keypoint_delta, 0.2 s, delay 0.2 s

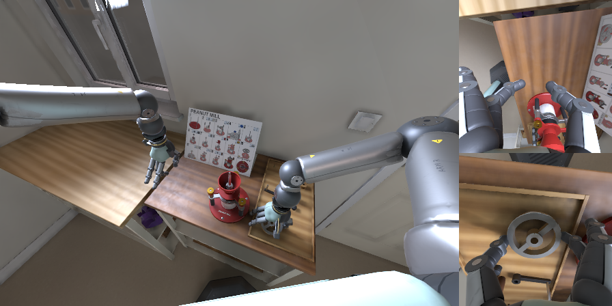R 175 658 241, -1 100 0, -98 -1 20, 84, tips 0 -54 145, 23 85 142, 0 48 147, -23 85 141. L -253 515 416, 0 100 0, 51 0 86, 34, tips 0 27 145, 23 -101 131, 0 -25 147, -23 -101 130. Base. Camera 700, 0 71 70, 100 0 0

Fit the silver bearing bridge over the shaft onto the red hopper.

R507413532477499482522499521t500518499i500494503m500472496r500493503 L500500500498500495503500503t500500500i500498498m500500500r500498499 B500500500
